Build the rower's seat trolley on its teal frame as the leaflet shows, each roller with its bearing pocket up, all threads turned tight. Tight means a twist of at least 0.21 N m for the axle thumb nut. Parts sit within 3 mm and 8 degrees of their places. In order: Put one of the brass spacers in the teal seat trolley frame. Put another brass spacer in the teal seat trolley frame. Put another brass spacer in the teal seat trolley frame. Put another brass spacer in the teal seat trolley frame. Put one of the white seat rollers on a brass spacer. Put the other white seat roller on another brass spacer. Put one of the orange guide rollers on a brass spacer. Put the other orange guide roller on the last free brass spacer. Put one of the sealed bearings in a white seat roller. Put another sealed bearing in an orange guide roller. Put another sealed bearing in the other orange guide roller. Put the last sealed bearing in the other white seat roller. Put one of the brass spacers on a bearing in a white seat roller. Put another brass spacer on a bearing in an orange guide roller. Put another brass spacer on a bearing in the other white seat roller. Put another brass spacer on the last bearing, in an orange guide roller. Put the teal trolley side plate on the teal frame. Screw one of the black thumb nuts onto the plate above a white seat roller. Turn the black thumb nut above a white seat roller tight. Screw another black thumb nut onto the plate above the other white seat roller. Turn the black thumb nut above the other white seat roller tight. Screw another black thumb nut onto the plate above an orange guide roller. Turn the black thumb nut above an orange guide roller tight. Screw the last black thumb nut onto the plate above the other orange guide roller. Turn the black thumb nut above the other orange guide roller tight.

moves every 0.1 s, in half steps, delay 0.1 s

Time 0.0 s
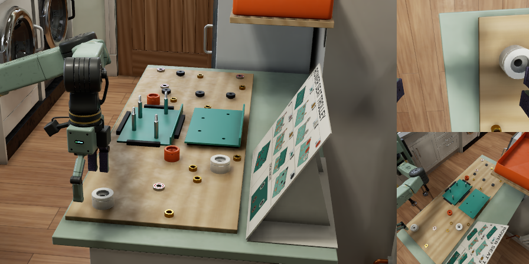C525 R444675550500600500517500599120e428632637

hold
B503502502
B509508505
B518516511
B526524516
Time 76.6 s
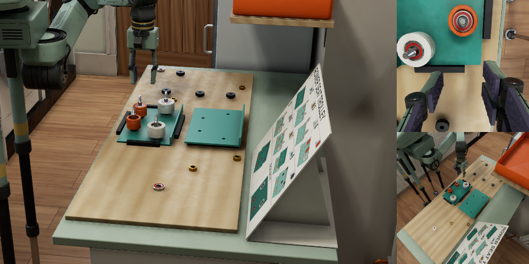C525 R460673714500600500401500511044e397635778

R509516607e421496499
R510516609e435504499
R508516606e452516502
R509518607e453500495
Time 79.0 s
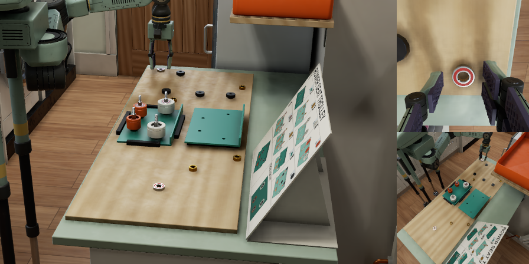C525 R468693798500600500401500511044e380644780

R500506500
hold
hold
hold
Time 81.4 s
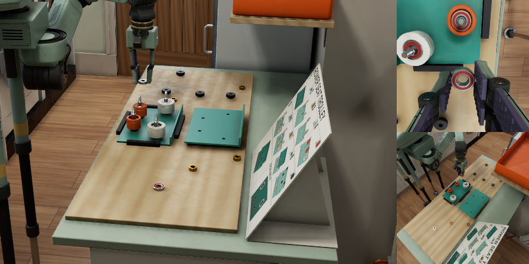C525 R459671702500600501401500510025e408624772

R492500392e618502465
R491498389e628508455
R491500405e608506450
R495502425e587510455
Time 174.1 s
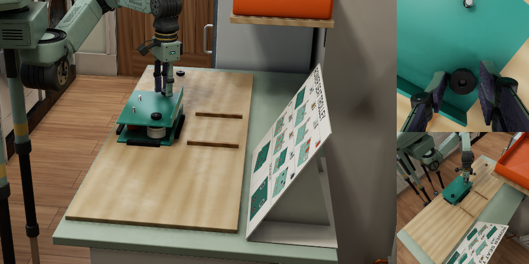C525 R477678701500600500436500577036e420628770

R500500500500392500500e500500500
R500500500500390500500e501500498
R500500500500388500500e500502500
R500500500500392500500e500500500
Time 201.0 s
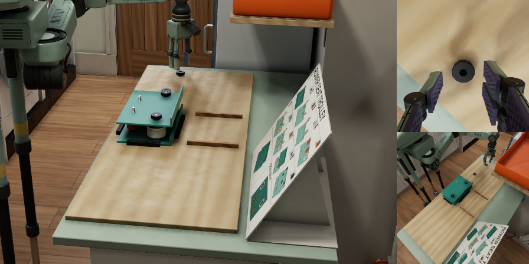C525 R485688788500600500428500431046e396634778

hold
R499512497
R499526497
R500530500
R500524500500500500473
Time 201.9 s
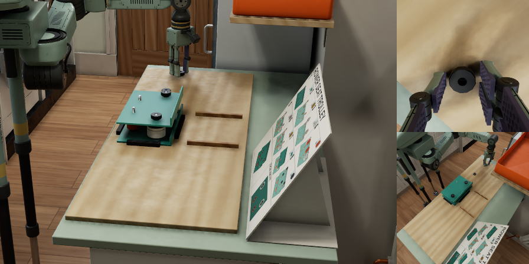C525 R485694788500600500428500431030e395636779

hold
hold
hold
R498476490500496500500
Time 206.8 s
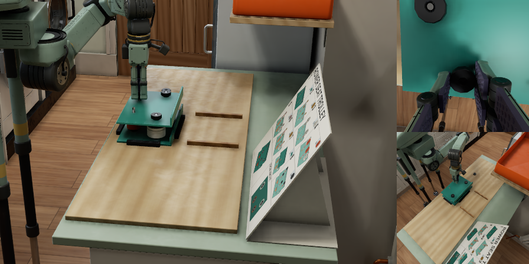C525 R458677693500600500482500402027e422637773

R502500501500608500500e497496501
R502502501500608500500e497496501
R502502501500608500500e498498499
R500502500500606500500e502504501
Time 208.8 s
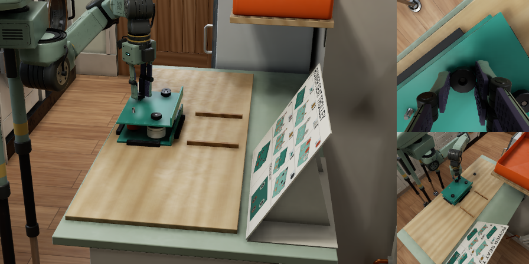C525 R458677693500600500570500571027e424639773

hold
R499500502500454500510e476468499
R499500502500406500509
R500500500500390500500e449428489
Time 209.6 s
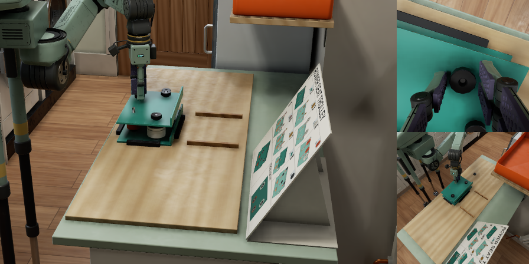C525 R458678693500600500462500592036e416627772

R500500500500388500500e496494498
R500500500500390500500e498496499
R500500500500390500500e504506502
R500500500500392500500e502504501
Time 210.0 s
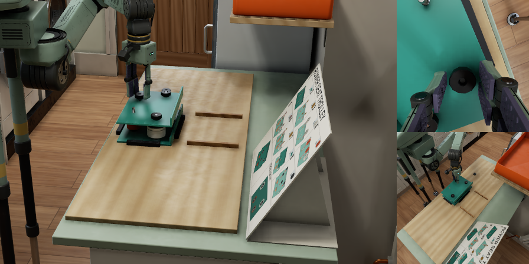C525 R458678693500600500405500533036e416627771

R500500500500392500500e504506502
R500500500500388500500e497498501
R500500500500388500500e494492499
R500500500500388500500e496496498
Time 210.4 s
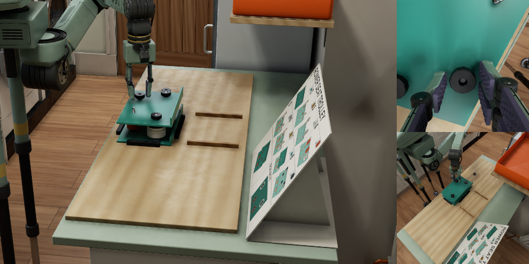C525 R458678693500600500412500452036e415626771

R500500500500390500500e504506502
R500500500500388500500e504506502
R500500500500390500500e504506502
R500500500500388500500e498498499
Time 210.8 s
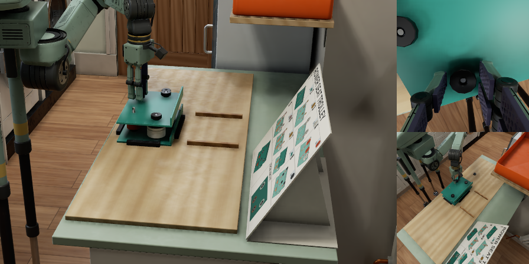C525 R458678693500600500476500403036e416627772

R500500500500390500500e495492497
R500500500500392500500e498496499
R500500500500388500500e504504500
R500500500500388500500e504504500
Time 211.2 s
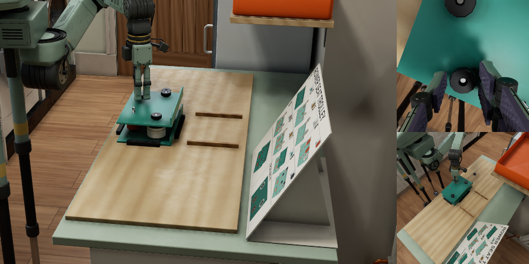C525 R458677693500600500556500417036e415627772

R500500500500390500500e504506500
R500500500500390500500e493490496
R500500500500398500487e484476492
R500500500500438500500e489484494
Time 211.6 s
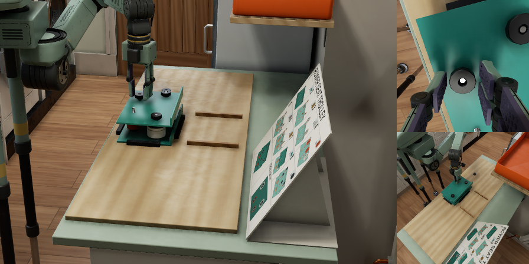C525 R458678693500600500599500483036e414625771

R500500500500486500500
R500500500500544500500
R500500500500588500500
R502500501500608500500e553572512
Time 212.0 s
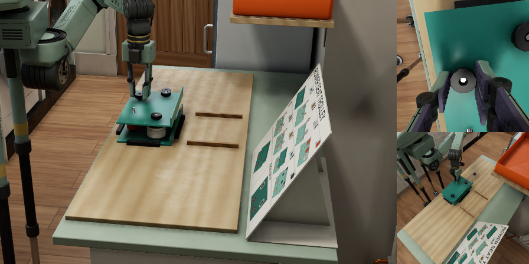C525 R458678693500600500592500460028e417630772

R502500501500610500494e535548507
R502500501500608500500e511516501
R502500501500610500500e504508500
R502500501500610500500e500500500
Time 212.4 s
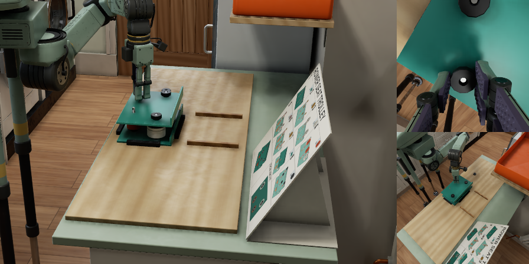C525 R458678693500600500533500405027e422637773

R500500500500612500500e500498500
R500500500500608500500e498496499
R500500500500608500500e498496499
R500500500500610500500e504506500
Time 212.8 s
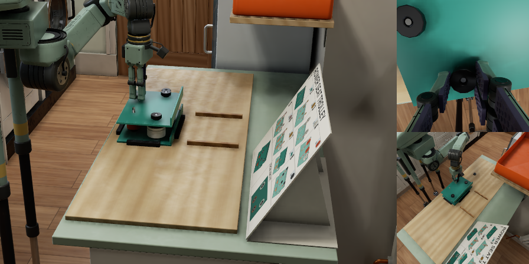C525 R458678693500600500452500412027e422636773

R500500500500612500500e502502501
R500500500500610500500e497498501
R500500500500610500500e497496501
R500500500500610500500e500500500
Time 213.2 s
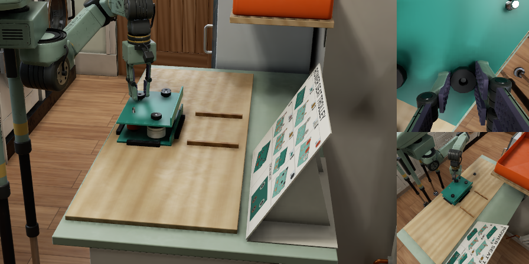C525 R458678693500600500403500477027e422637773

R498500499500610500500e496494500
R498500499500610500500e498498499
R498500499500612500500e502504501
R498500499500608500500e502504501
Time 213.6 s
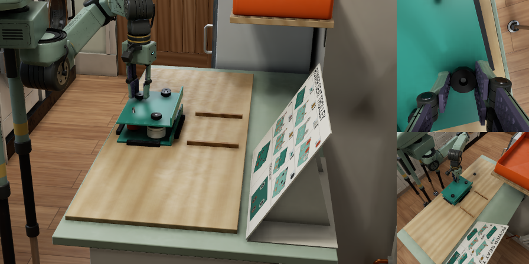C525 R458678693500600500418500557027e422637773

R498500499500610500500e500502500
R497500501499610502500e493494501
R499500502499612502500e497498501
R499500502500612500500e503504499
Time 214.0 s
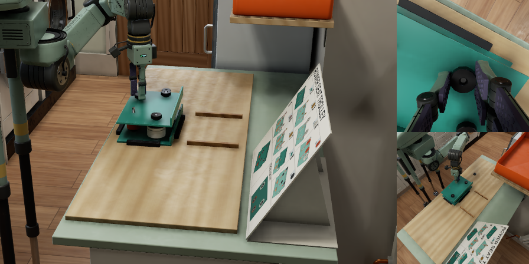C525 R458678692500600500486500599027e422636773

R499500502500610500500e503504499
R499500502500612500500e515524501
R499500502500604500500e511516501
R499500502500566500500e501500498
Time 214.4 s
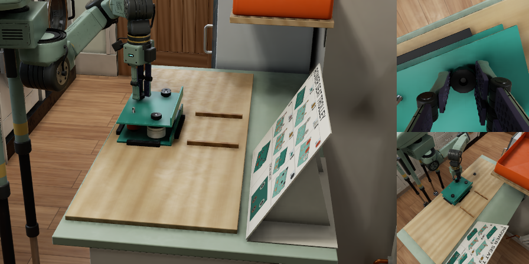C525 R458678692500600500567500574027e424639773

hold
hold
hold
R499500502500454500510
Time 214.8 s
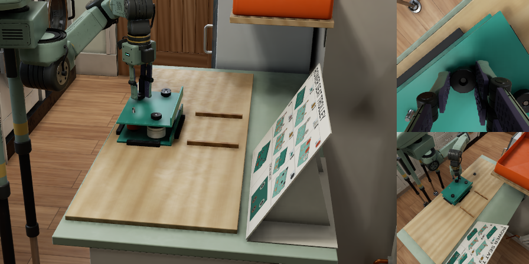C525 R458678692500600500570500571027e424639773

R499500502500406500509e457438491
R499500502502390501500
R500500500500388500500e469454490
R502500501500390500500e494492499
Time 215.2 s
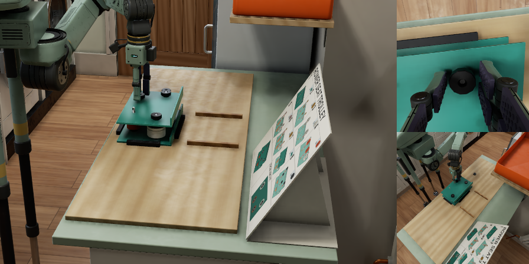C525 R458678693500600500503500600037e416627772

R500500500500388500500e501504503
R500500500500388500500e496496500
R500500500500390500500e496498500
R500500500500392500500e499502502
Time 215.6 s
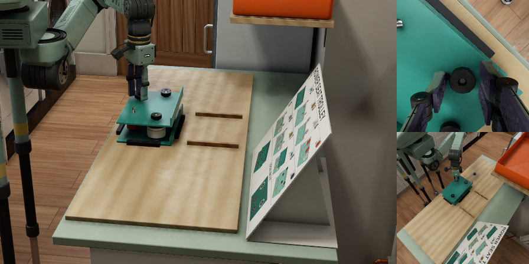C525 R458678693500600500428500569037e415627771

R500500500500388500500e502504501
R500500500500390500500e504506502
R500500500501390498500e502504501
R500500500501390498500e496494498
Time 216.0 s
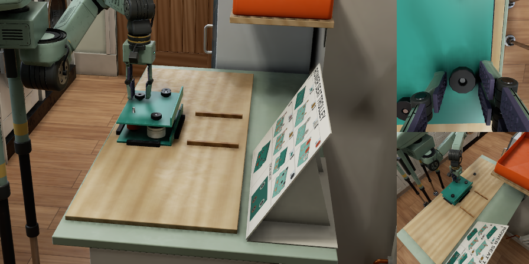C525 R458678693500600500400500492037e416627772

R500500500500390500500e498496499
R500500500500390500500e500500500
R500500500500390500500e502504501
R500498500500390500500e504506502
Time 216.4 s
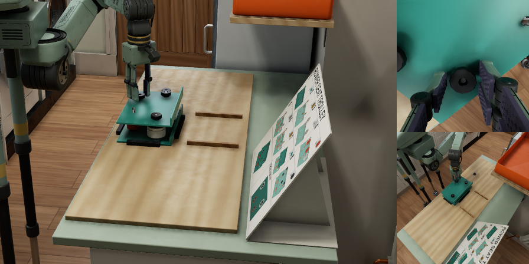C525 R458678693500600500440500420037e415627771

R500498500500392500500e504504502
R500500500500390500500e496494498
R500502500500392500500e498496499
R500500500500388500500e500500500
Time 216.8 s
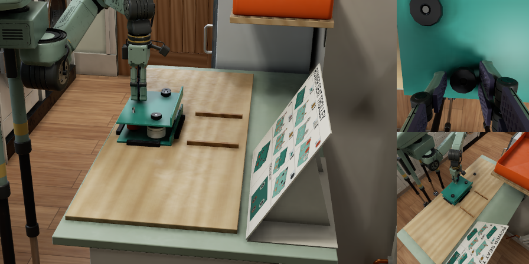C525 R458678693500600500517500401037e415627772

R500500500500388500500e500502500
R500500500500388500500e498498499
R500500500500390500500e502502501
R500500500500392500500e495490497
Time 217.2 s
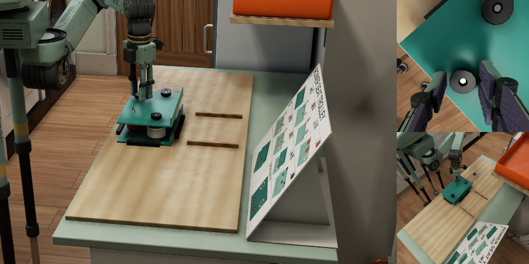C525 R458678693500600500585500447037e415627772

R500500500500396500487e486478493
R500500500500436500500
R500500500500486500500e500502500
R500500500500544500500
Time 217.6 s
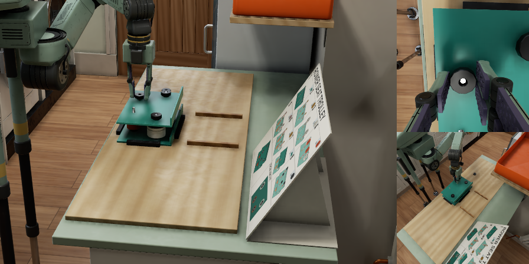C525 R458678693500600500599500487028e413624771

R500500500500588500500
R500500500500610500500
R501500498500610500494e537550508
R501500498500608500500e515518501
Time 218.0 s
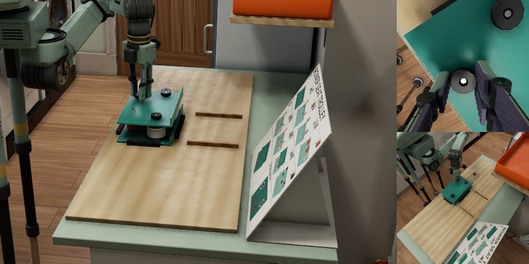C525 R458678693500600500568500427028e422636773

R500500500500612500500e506510501
R500500500500610500500e504508500
R500500500500612500500e500500500
R500500500500612500500e496494500
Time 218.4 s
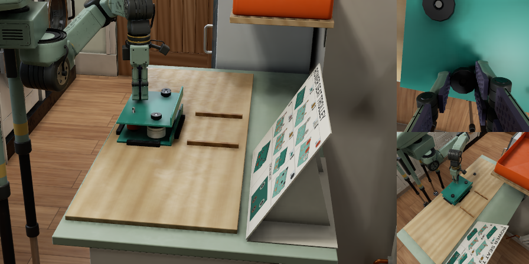C525 R458678693500600500491500400028e422637773

R498500499500610500500e496494500
R498500499500610500500e503504499
R498500499500612500500e504506500
R498500499500612500500e501500498
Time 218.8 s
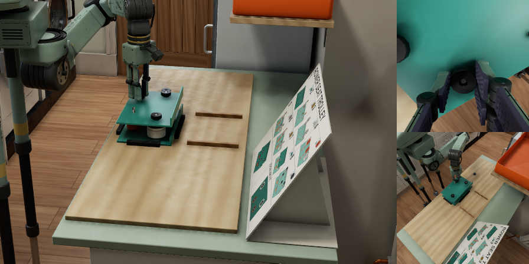C525 R458678693500600500421500439028e423637773

R498500499502612501500e499492497
R497500501502610501500e496492498
R497500501500610500500e501502498
R499500502499610502500e504508500
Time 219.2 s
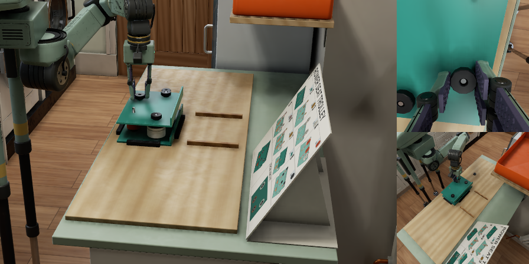C525 R458678692500600500402500519028e422637773

R499500502500610500500e500502500
R499500502500610500500e494492499
R499500502502612501500e496490498
R499500502502610501500e502500501
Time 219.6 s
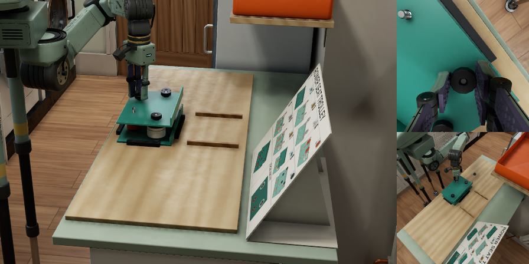C525 R458678692500600500448500585028e422637773

R499500502500610500500e506510501
R499500502500612500500e503502499
R499500502501610498500e494492499
R501500503501608498500e509514500
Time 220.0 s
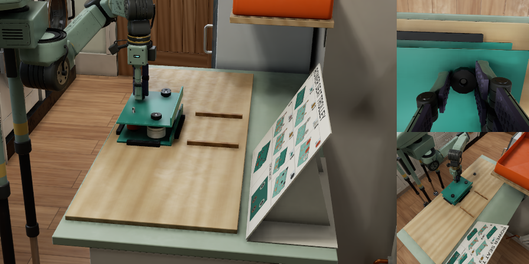C525 R458678692500600500528500596028e422637773

R501500503500602500500
R502500501502562501500
R502500501502522501500
hold
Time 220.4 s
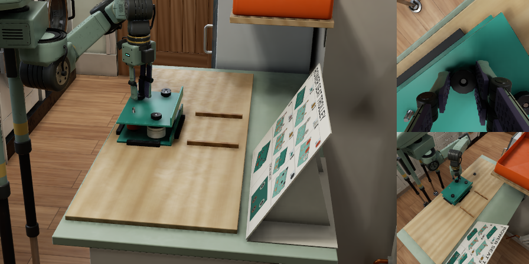C525 R458678692499600500570500571028e427644773

hold
R502500501500452500510e474466502
R502500501501406498508
R500500500501390498500e448428495
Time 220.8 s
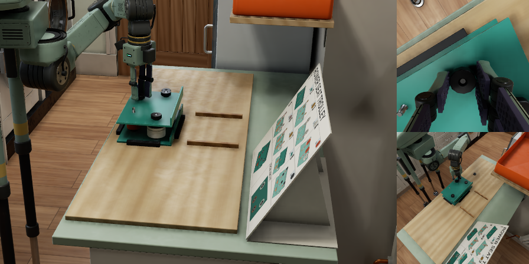C525 R458678693500600500543500590036e423637773

R500500500500388500500
R499500502498392499500e467460494
R499498502498388499500e483484498
R500500500498390499500e497502501
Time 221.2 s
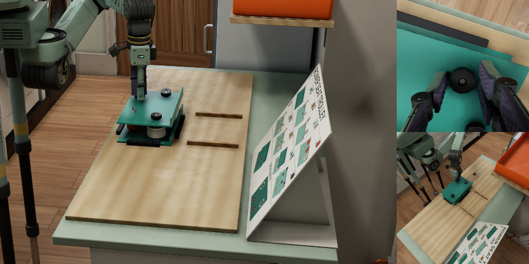C525 R458678693500600500462500592036e416627772

R500500500500388500500e500500500
R500500500500390500500e498498499
R500500500500390500500e498498499
R500500500500390500500e504506502
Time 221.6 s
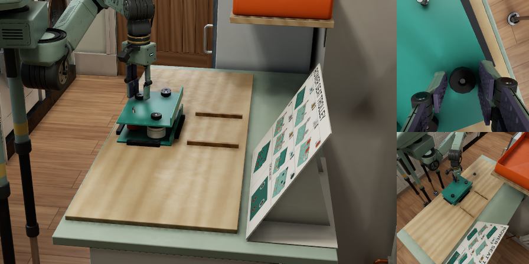C525 R458678693500600500406500534036e415627772

R500500500500388500500e502504501
R500500500500386500500e504506502
R500500500500390500500e500500500
R500500500500390500500e496494498
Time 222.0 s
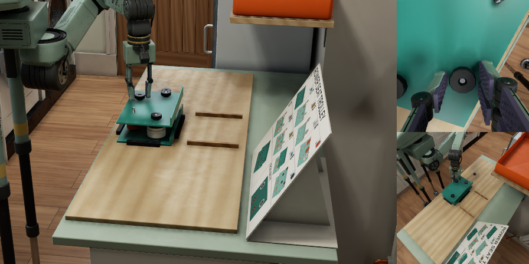C525 R458678693500600500412500452036e416628772

R500500500500390500500e498496499
R500500500500390500500e504506502
R500500500500390500500e502504501
R500500500500390500500e495494497
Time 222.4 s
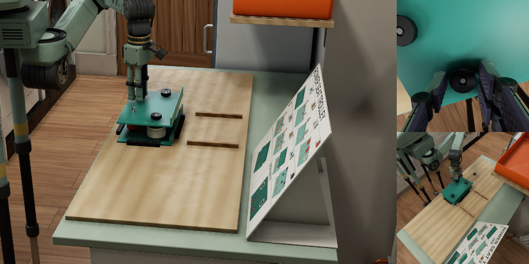C525 R458678693500600500476500403036e416628772

R500500500500388500500e498496499
R500500500500390500500e502502501
R500500500500390500500e503502499
R500500500500392500500e504506500
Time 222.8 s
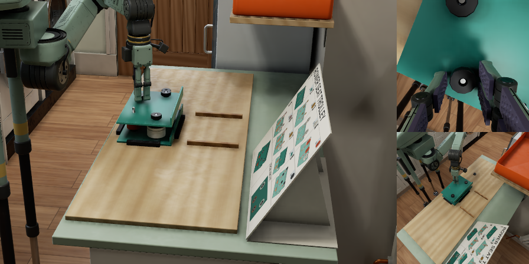C525 R458678693500600500555500417036e415627772

R500500500500388500500e503502499
R500500500500388500500e491484495
R500500500500398500487e483474493
R500500500500434500500
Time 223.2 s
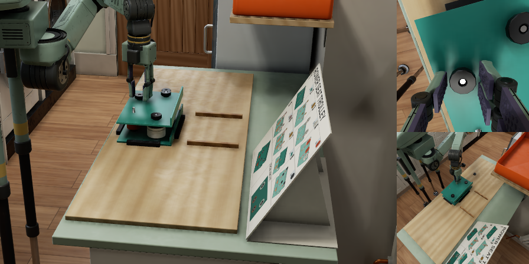C525 R458678693500600500599500483036e414625771

R500500500500486500500e500502500
R500500500500544500500
R500500500500588500500
R500500500500610500500
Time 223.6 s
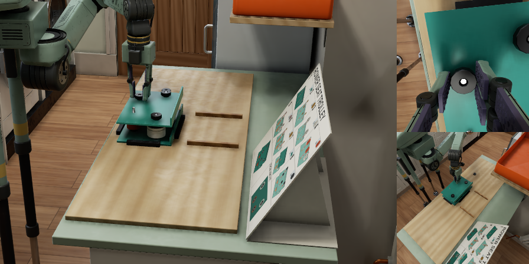C525 R458678693500600500592500461028e417630772

R501500498500614500494e537550506
R501500498499608502500e515518501
R501500498499610502500e506508501
R500500500500612500500e504508502
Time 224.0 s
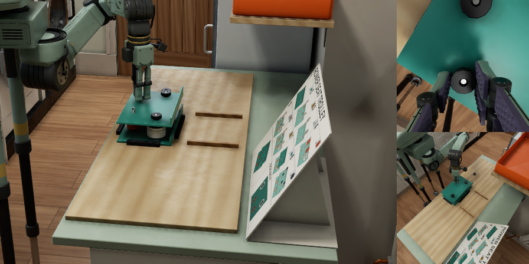C525 R458678693500600500532500405028e422637773

R500500500500610500500e500500500
R500500500500612500500e496494500
R498500499500610500500e498496499
R498500499500610500500e503504499
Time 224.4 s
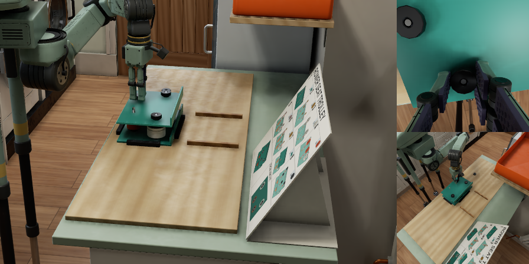C525 R458678693500600500452500413028e422636773

R498500499500610500500e504508500
R498500499500610500500e500500500
R498500499500610500500e496492500
R498500499500612500500e496494500
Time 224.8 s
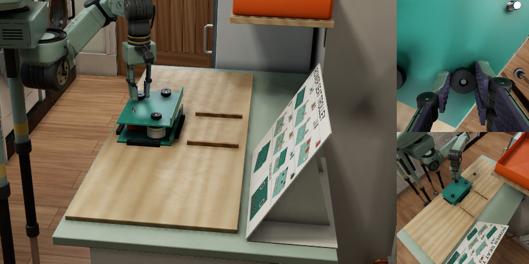C525 R458678693500600500403500477028e422637773

R497500501500610500500e503506499
R499500502500610500500e503506499
R499500502500610500500e500502500
R499500502500612500500e500502500
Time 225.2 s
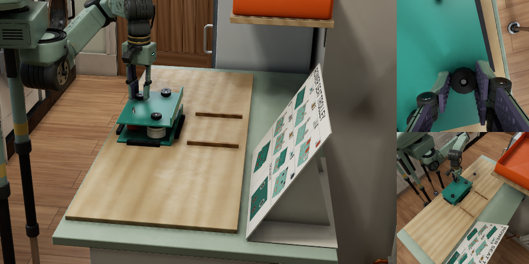C525 R458678692500600500418500557027e422637773

R499500502502610501500e496490498
R499500502500612500500e498496499
R499500502500610500500e503504499
R499500502500610500500e503504499
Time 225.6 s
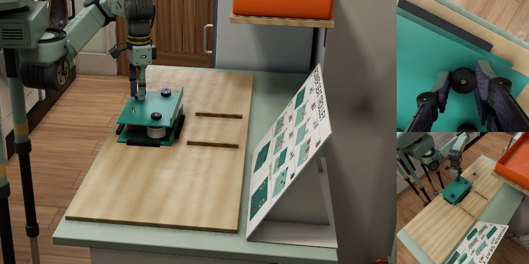C525 R458678692500600500486500599027e422637773

R499500502500610500500e500500500
R501500503500612500500e509512500
R501500503500602500510
R502500501501562498509
